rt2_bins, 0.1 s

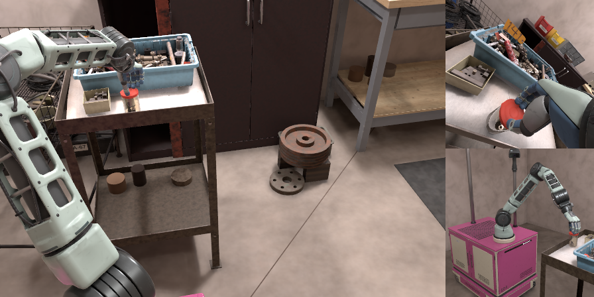R 938 -124 96, 1 0 -100, 97 -23 1, 28, tips 13 18 104, 18 60 105, 4 58 105, -10 61 103, -23 62 92. Camera -256 -209 750, 78 -13 -61, -18 -98 -2

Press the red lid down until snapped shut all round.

0 128 127 134 128 128 128 217 127 127 128 128 129 128 128 128 128 128 128 128 128 128 128
